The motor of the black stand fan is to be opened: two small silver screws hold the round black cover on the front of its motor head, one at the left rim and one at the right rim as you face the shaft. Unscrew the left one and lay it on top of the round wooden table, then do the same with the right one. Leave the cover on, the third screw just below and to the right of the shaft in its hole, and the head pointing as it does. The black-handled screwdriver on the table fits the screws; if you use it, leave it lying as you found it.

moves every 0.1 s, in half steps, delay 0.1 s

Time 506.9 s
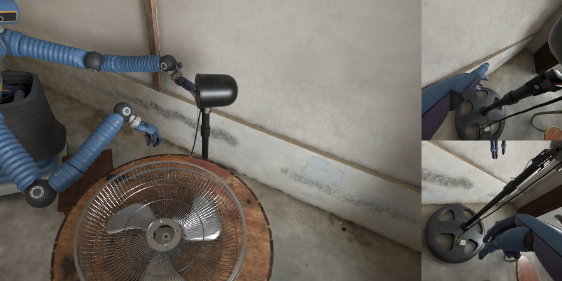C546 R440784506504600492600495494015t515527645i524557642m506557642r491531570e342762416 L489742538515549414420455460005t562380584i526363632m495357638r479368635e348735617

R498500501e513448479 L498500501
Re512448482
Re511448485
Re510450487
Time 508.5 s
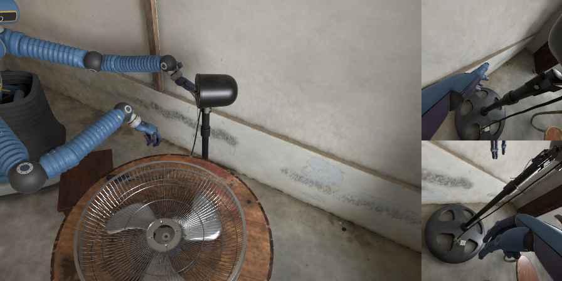C546 R440784506505600492600495494015t515527645i524557642m506557642r491531570e350720406 L489743538515549414420455460005t562380584i526363632m495357638r479368635e348735617

Re512462508
Re513460510
Re510464509
Re511464511
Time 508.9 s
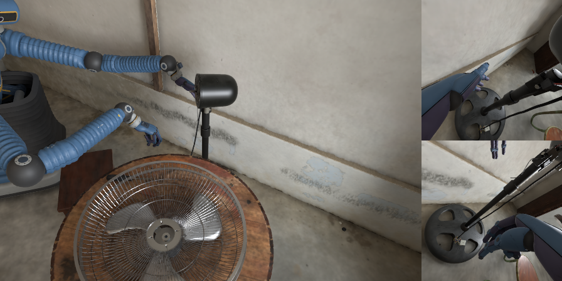C546 R440784507504600492600495494015t515527645i524557642m506557642r491531570e352710406 L489743538515549414420455460005t562380584i526363632m495357638r479368635e348735617

Re511462511
Re512462513
Re513460516
Re511458515
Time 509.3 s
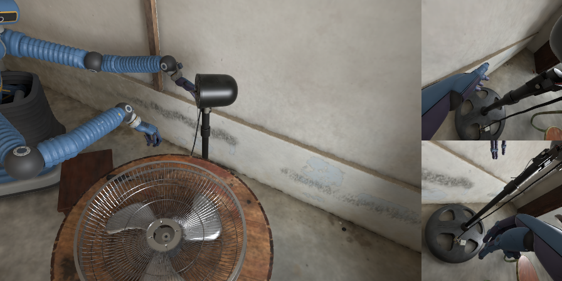C546 R440785507504600492600495494015t515527645i524557642m506557642r491531570e353702408 L489743538515549414420455460005t562380584i526363632m495357638r479368635e348735617

Re511458515
Re512452519
R497500499498500501500e513456521
Re514456524
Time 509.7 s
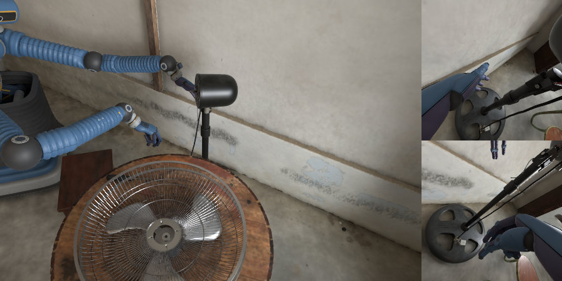C546 R440785507504600492600495495015t515527645i524557642m506557642r491531570e354692410 L489744538515549414420455460005t562380584i526363632m495357638r479368635e348735617

Re513452527 Le502496488
Re514454529
Re513448531
Re515448537
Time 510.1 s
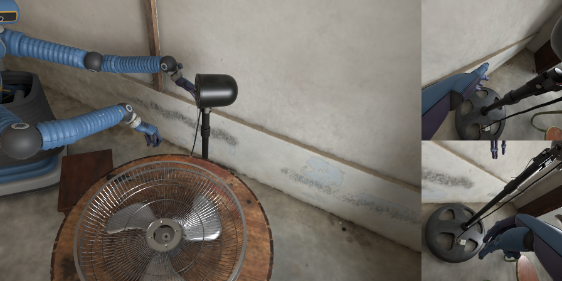C546 R440785507504600492600495495015t515527645i524557642m506557642r491531570e356681414 L489743538515549414420455460005t562380584i526363632m495357638r479368635e348735617

Re517452541
Re512456534
hold
hold
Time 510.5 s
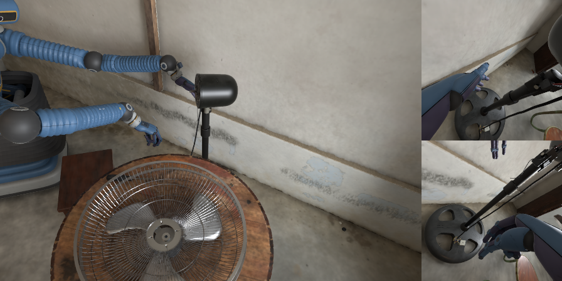C546 R440784506504600492600495495015t515527645i524557642m506557642r491531570e357669420 L489743538515549414420455460005t562380584i526363632m495357638r479368635e348735617

hold
R498494501 L496492500
hold
hold
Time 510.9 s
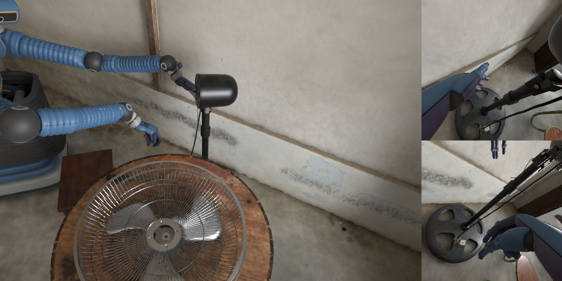C546 R440784506504600492600495495015t515527645i524557642m506557642r491531570e357668421 L489743538515549414420455460005t562380584i526363632m495357638r479368635e348735617

R503506503500504500500
R509522507502512499500e522540511 L498494501
R518546512504520498500e534562520
R523566514504528498500e544588527 Le503492486
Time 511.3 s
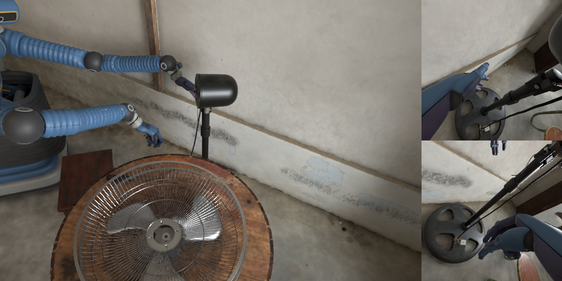C546 R441788508504600493599495489015t515527645i524557642m506557642r491531570e359671422 L489743538515549414420455460005t562380584i526363632m495357638r479368635e348735617

R527574519503532497500e543602530
R528578516503532497500e540606533 L496496502
R529576518505532496500e538610539
R527580519506534498500e532610541
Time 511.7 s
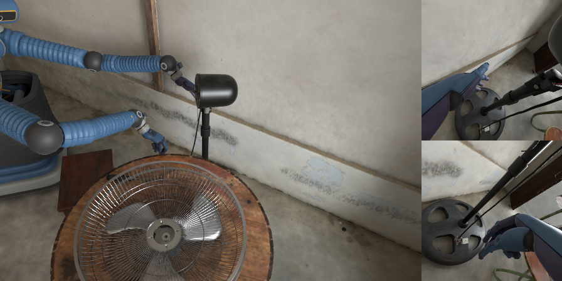C546 R448804511504600494594495466016t515527645i524557642m506557642r491531570e367690427 L489743538515549414420455460005t562380584i526363632m495357638r479368635e348735617

R529584518506536498500e533590554
R532576519505534496500e535566568
R527584517503534497500e536566576
R526592515503534497500e531572576
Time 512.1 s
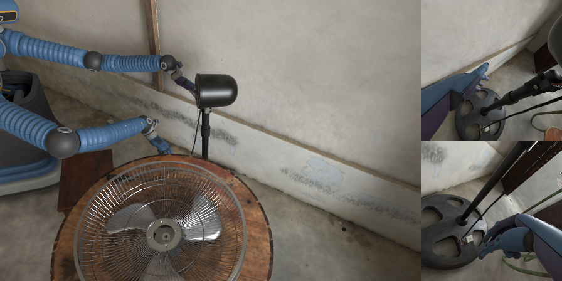C546 R454823515504600497582495443016t515527645i524557642m506557642r491531570e373707437 L489742538515549414420455460005t562380584i526363632m495357638r479368635e348735617

R526590515504534494500e526574574 L498496501
R523588514504534494500e520576576
R522586512502532495500e516578576
R521578513502528495500e511574573
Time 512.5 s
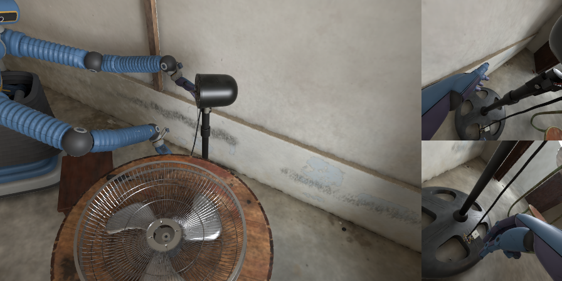C546 R460843518506600499565495424016t515527645i524557642m506557642r491531570e379721451 L489743538515549414420455460005t562380584i526363632m495357638r479368635e348735617

R515568511502524495500e507568564
R514546507502518495500e503552550
R508526503501512497500
R503508501
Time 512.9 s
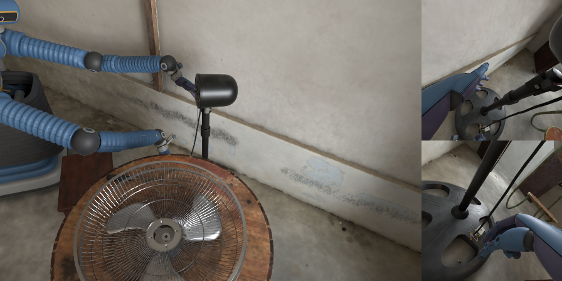C546 R463857520508600499552495415016t515527645i524557642m506557642r491531570e380732462 L489743538515549414420455460005t562380584i526363632m495357638r479368635e348735617

hold
R498496501
hold
hold
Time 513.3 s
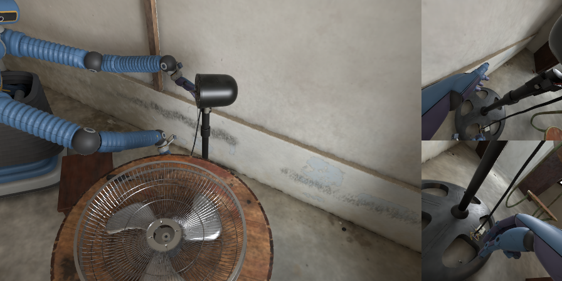C546 R463858520508600499551495414016t515527645i524557642m506557642r491531570e380734464 L489743538515549414420455460005t562380584i526363632m495357638r479368635e348735617

hold
R500494500t501506499i499501500m500501500r500498496
Rt501507499r500499495
Rr500499495
Rt500503500r500499495
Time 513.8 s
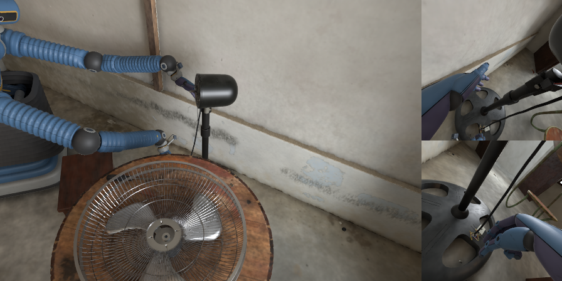C546 R464858520508600499551495414011t516531644i523558642m506558642r491530567e380734464 L489743538515549414420455460005t562380584i526363632m495357638r479368635e348735617

Rr500498496
hold
hold
hold
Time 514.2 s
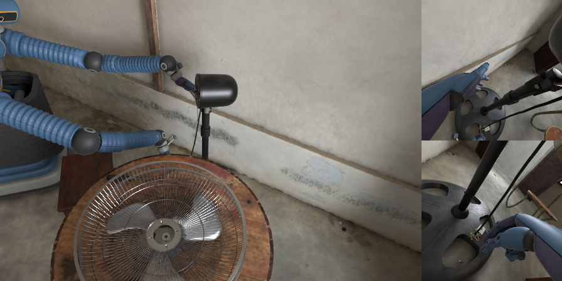C546 R464858520508600499551495414009t516534644i523558642m506558642r491528562e380734464 L489743538515549414420455460005t562380584i526363632m495357638r479368635e348735617

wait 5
Re507500521
R499496503e511482532
Re518468543
Re517464547
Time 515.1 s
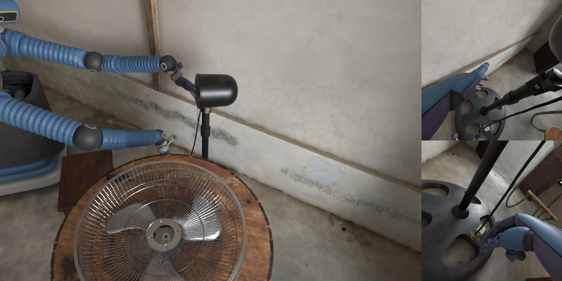C546 R464858520509600499551495414009t516534644i523558642m506558642r491528562e382731466 L489743538515549414420455460005t562380584i526363632m495357638r479368635e348735617

Re516466550
Re513466553
Re513468557
Re512470560
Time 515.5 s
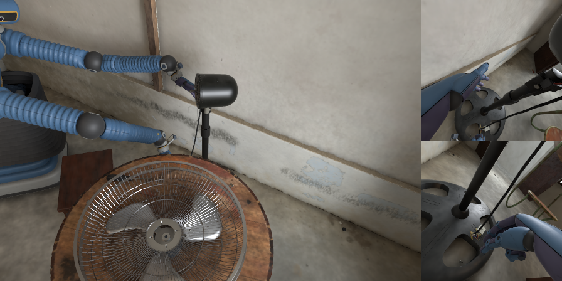C546 R464858520509600499551495414009t516534644i523558642m506558642r491528562e385721474 L489743538515549414420455460005t562380584i526363632m495357638r479368635e348735617

R499496498e509476559
Re504490542
hold
hold
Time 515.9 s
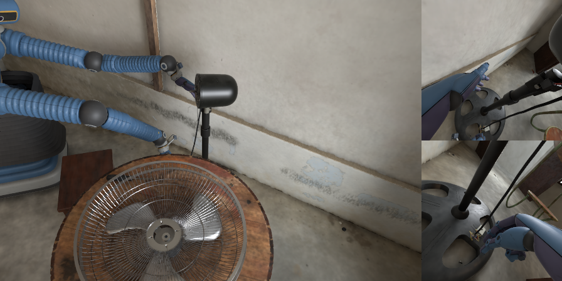C546 R464858520509600499551495414009t516534644i523558642m506558642r491528562e387712484 L489743538515549414420455460005t562380584i526363632m495357638r479368635e348735617

hold
R498494501
hold
R498502501500502500500
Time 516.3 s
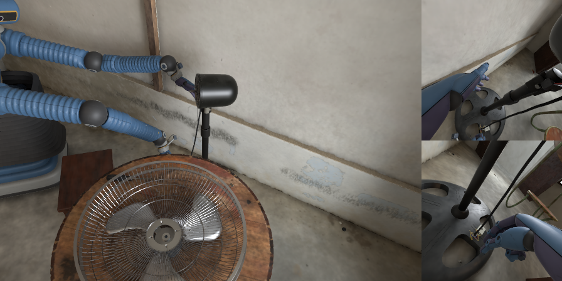C546 R464858520508600499551495414009t516534644i523558642m506558642r491528562e387712484 L489743538515549414420455460005t562380584i526363632m495357638r479368635e348735617

R500526500499504503500e495558504
R500554500498506505500e490596502
R499584498497508508500e481634506
R500594500496510510500e469654515
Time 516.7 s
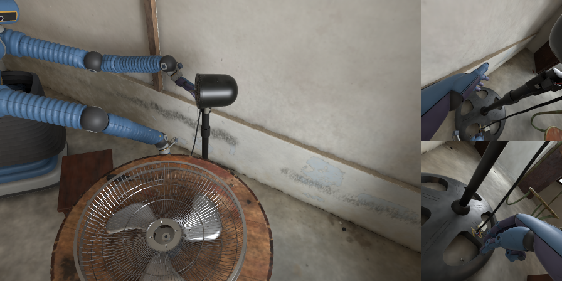C546 R464867520505600498548495413009t516534644i523558642m506558642r491528562e386721484 L489743538515549414420455460005t562380584i526363632m495357638r479368635e348735617

R499592498496510510500e462656522
R498580496497508508500e460634534
R498560496497506503500e467598542 L496494502
R500534500498504501500e476562542
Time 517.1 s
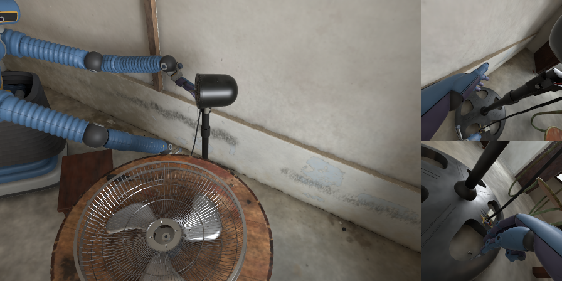C546 R463886519497600495543497410009t516534644i523558642m506558642r491528562e380749487 L489743538515549414420455460005t562380584i526363632m495357638r479368635e348735617

R498512501
hold
hold
R500496500 L498496501
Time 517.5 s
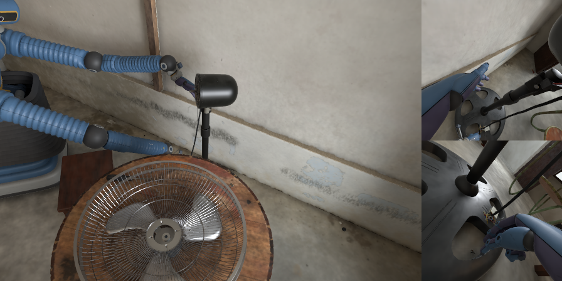C546 R463889519497600494542496409009t516534644i523558642m506558642r491528562e378754490 L489743538515549414420455460005t562380584i526363632m495357638r479368635e348735617

L498496501
hold
R498494501
R498498501
R498504501
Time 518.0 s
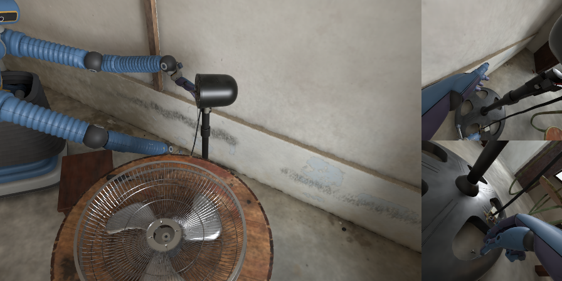C546 R463890519497600494542496409009t516534644i523558642m506558642r491528562e378754490 L489743538515549414420455460005t562380584i526363632m495357638r479368635e348735617

R498506501
R498506501
R498506501 L496494502
R498508501
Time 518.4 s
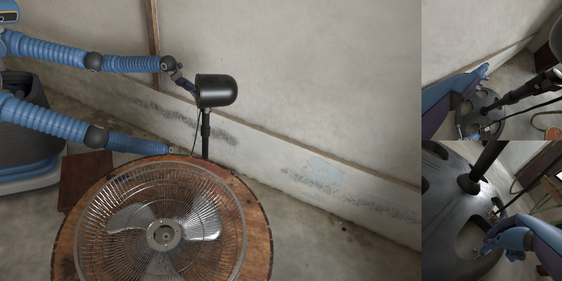C546 R463892519497600494542496409009t516534644i523558642m506558642r491528562e377756492 L489743538515549414420455460005t562380584i526363632m495357638r479368635e348735617

R498508501500500500500
R498506501
R500504500
R498506501
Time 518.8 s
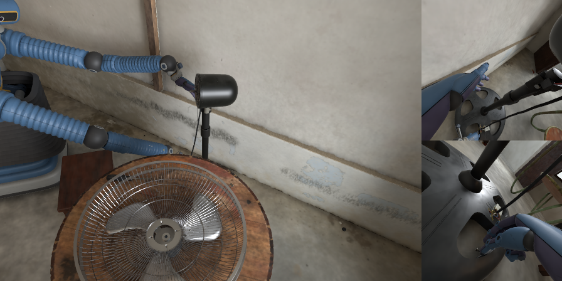C546 R463895519497600494542496409009t516534644i523558642m506558642r491528562e376759494 L489743538515549414420455460005t562380584i526363632m495357638r479368635e348735617

R496508502
R497506499
R497506499
R498506501
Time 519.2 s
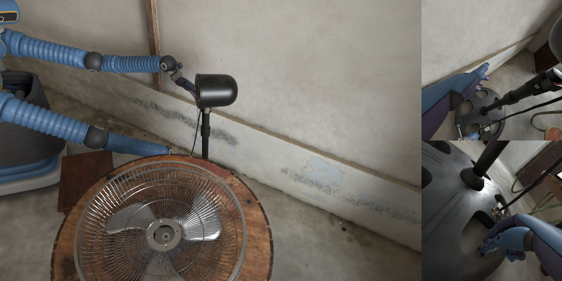C546 R463897519497600494542496409009t516534644i523558642m506558642r491528562e375762495 L489743538515549414420455460005t562380584i526363632m495357638r479368635e348735617

R498502501
hold
hold
hold
R497498499
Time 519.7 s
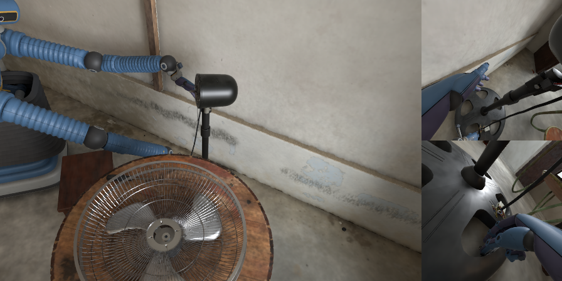C546 R463898520497600494542496409009t516534644i523558642m506558642r491528562e374763497 L489743538515549414420455460005t562380584i526363632m495357638r479368635e348735617

R497500499
R498500501
R498500501
R498500501
